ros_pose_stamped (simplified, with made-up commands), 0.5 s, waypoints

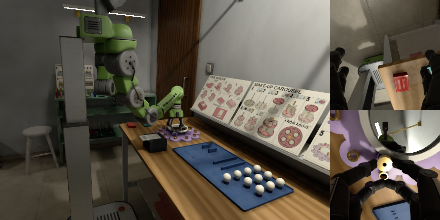R 494 32 65, 0 0 -100, 96 -29 0, 19, tips 18 -18 146, 18 18 146, -18 6 141, -18 -5 141. L 270 564 150, 0 0 -100, 95 -31 0, 126, tips 18 74 147, 18 -74 147, -18 -74 147, -18 74 147. Base. Camera -130 -1120 539, 41 88 -25, 91 -42 4
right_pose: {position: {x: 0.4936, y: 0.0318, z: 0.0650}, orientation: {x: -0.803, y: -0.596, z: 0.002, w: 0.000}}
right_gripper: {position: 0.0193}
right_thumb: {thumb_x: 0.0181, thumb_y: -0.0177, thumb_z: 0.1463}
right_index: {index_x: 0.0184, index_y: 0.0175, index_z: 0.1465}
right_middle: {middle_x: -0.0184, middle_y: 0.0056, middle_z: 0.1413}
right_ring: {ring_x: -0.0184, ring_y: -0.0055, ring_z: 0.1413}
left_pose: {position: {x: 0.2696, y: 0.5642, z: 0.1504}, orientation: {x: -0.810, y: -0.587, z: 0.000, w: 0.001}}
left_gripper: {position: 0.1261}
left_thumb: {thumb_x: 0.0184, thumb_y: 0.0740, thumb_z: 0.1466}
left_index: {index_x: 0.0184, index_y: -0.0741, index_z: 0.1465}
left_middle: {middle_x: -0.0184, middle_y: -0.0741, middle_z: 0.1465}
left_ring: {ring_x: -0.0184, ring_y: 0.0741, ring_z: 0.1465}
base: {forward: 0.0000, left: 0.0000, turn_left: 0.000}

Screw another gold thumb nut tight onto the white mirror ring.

right_pose: {position: {x: 0.5034, y: 0.0316, z: 0.0712}, orientation: {x: -0.607, y: -0.795, z: 0.001, w: 0.001}}
right_gripper: {position: 0.0266}
right_thumb: {thumb_x: 0.0180, thumb_y: -0.0220, thumb_z: 0.1468}
right_index: {index_x: 0.0184, index_y: 0.0214, index_z: 0.1470}
right_middle: {middle_x: -0.0184, middle_y: 0.0093, middle_z: 0.1419}
right_ring: {ring_x: -0.0184, ring_y: -0.0092, ring_z: 0.1420}
left_pose: {position: {x: 0.2695, y: 0.5638, z: 0.1507}, orientation: {x: -0.810, y: -0.587, z: 0.000, w: 0.002}}
